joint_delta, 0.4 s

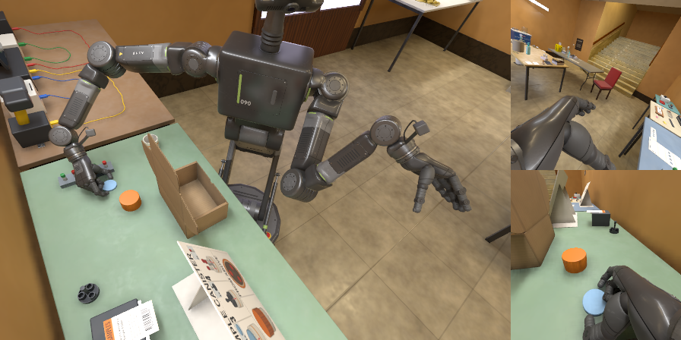R joints 11 80 -45 73 153 -54 -60, 331 -465 803, -20 53 -82, 94 35 0, 36, tips 16 12 112, 16 81 113, 6 44 74, -10 40 66, -22 39 60. L joints 50 -7 35 137 -41 -90 43, 389 498 1185, 81 27 -51, 25 -96 -12, 96, tips 15 12 123, 21 -106 124, 4 -106 125, -13 -107 122, -28 -104 102. Torso joints 321. Base. Camera 817 65 1648, -66 -2 -76, -20 97 14

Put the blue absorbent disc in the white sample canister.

R496497499502501505497493t500505495i501495495m500500500r500500500l500500500 B500500500
